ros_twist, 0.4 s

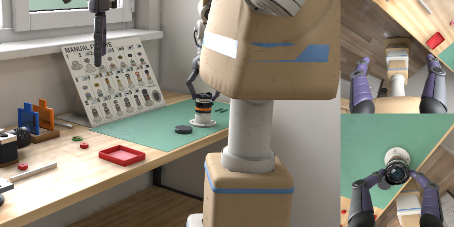R 29 -673 102, 0 0 -100, -98 21 0, 50, tips 0 -33 146, 0 33 146. L 347 -13 351, 0 0 -100, 0 -100 0, 126, tips 0 75 146, 0 -74 147. Base. Camera 260 1179 546, -6 -96 -26, -100 5 3

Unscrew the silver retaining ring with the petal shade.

right_twist: {linear: {x: -0.001, y: 0.001, z: 0.000}, angular: {x: 0.00, y: 0.00, z: 1.97}}
right_gripper: {position: 0.035}
right_thumb: {thumb_x: 0.000, thumb_y: -0.003, thumb_z: 0.001}
right_index: {index_x: 0.000, index_y: 0.004, index_z: 0.001}
left_twist: {linear: {x: 0.000, y: 0.000, z: 0.000}, angular: {x: 0.00, y: 0.00, z: 0.00}}
left_gripper: {position: 0.126}
left_thumb: {thumb_x: 0.000, thumb_y: 0.000, thumb_z: 0.000}
left_index: {index_x: 0.000, index_y: 0.000, index_z: 0.000}
cmd_vel: {linear: {x: 0.000, y: 0.000}, angular: {z: 0.000}}
